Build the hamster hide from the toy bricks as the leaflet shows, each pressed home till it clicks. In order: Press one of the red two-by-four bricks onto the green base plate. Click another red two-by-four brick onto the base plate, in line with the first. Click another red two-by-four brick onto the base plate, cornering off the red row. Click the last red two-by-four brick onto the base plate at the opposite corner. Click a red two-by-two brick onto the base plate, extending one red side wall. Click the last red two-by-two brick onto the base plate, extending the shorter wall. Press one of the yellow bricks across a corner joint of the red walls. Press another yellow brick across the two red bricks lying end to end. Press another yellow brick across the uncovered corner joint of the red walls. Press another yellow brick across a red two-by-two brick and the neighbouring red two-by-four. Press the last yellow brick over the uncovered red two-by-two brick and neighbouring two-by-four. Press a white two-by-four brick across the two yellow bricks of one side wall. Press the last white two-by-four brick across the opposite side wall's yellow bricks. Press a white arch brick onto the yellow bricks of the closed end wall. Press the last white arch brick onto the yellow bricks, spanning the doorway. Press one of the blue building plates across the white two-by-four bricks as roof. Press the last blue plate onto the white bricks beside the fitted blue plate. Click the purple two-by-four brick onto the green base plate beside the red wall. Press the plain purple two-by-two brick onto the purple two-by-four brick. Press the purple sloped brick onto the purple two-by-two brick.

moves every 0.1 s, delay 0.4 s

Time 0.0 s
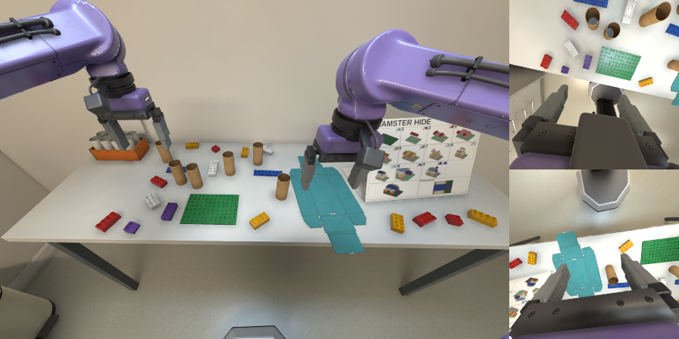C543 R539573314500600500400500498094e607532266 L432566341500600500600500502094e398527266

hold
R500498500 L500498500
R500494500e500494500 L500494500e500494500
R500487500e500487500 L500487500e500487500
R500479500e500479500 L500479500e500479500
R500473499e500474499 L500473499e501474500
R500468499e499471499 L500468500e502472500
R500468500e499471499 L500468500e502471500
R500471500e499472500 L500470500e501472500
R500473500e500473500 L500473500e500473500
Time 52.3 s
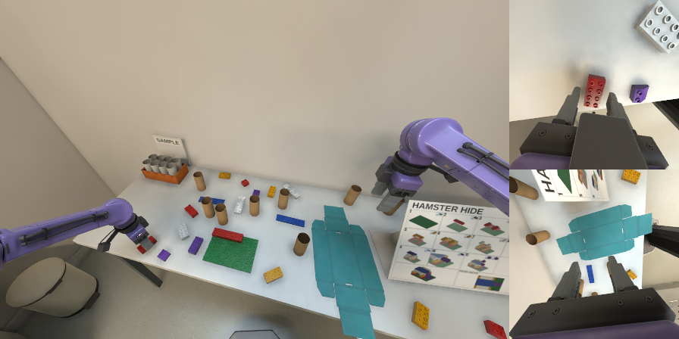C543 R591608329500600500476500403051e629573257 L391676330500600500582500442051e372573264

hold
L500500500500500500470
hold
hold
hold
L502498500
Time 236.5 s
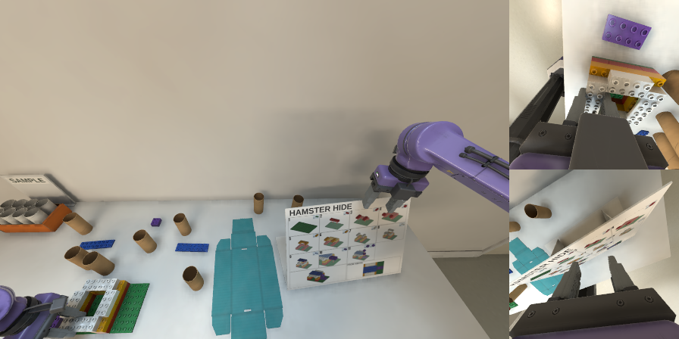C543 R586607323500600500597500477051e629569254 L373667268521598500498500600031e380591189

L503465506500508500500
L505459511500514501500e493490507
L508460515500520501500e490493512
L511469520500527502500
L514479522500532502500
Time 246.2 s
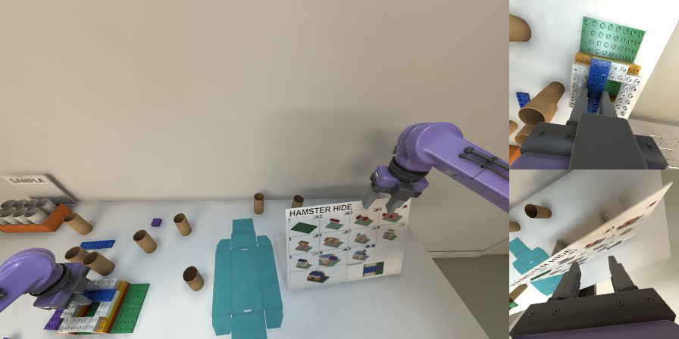C543 R586607323500600500597500477051e630569254 L376662284500600500503500400025e371587203

L500513500499500499500
L500508500
L500504499
hold
hold
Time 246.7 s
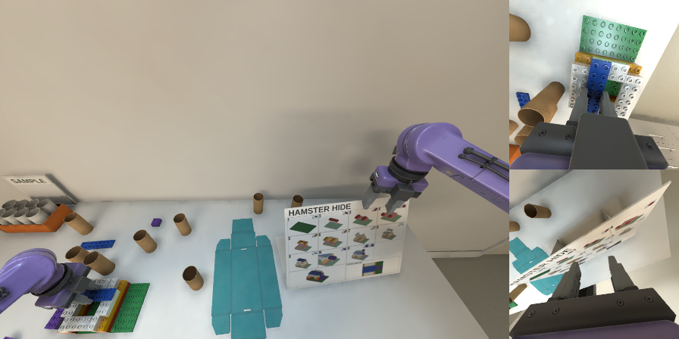C543 R585607324500600500597500477051e629569255 L375663285499600501503501400025e370587204

hold
L500501500
L500498500
L500495500
L500493500
hold
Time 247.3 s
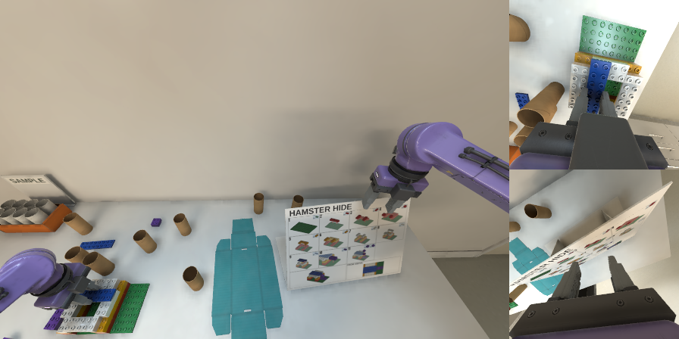C543 R586607323500600500597500477051e629569254 L375663284499600500503500400025e371587203

L501496500
hold
hold
L500499500
hold
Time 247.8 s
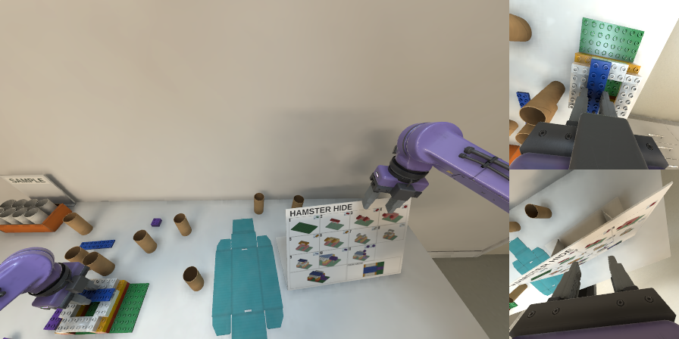C543 R586607323500600500597500477051e630569254 L375661284500600500503500400025e371587202

hold
hold
hold
hold
hold
L500501500
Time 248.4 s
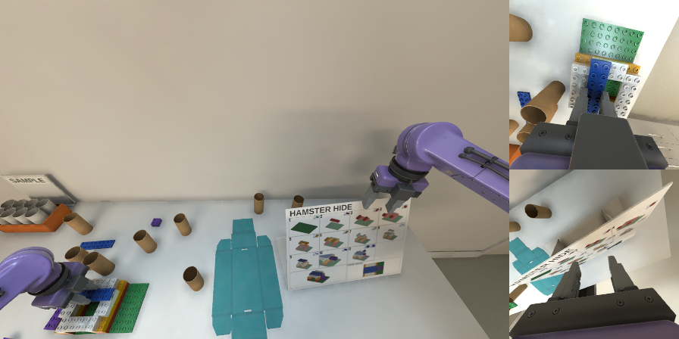C543 R586607323500600500597500477051e630569254 L376661284500600500503500400025e371587202

L500503500
L500504500
L500504500
L500503500
L500503500
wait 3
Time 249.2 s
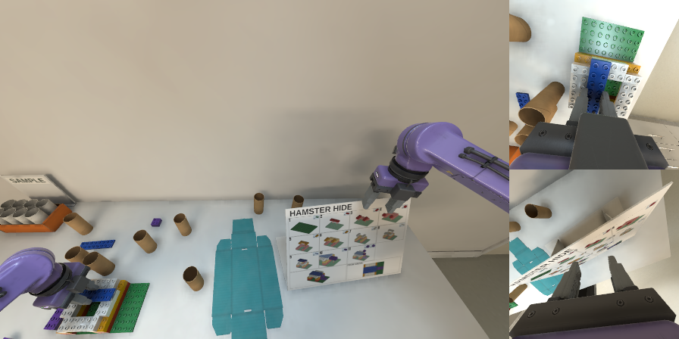C543 R586607323500600500597500477051e630569254 L376662284500600500503500400025e371587203

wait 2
L500504499
L500508499
L500511499
L500513500
L500513500
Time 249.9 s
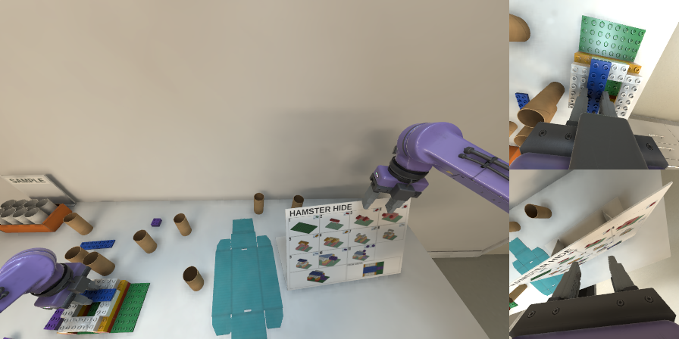C543 R586607323500600500597500477051e630569254 L375663284499600500503500400025e371587203

hold
L500506500
L500501499
L500500499
hold
hold
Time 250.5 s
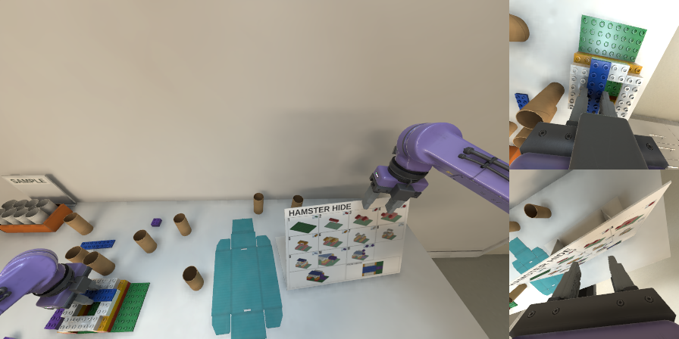C543 R585607323500600500597500477051e629569255 L375664285499600501503501400025e370587204

hold
L500500500
hold
L500500500500500499520
hold
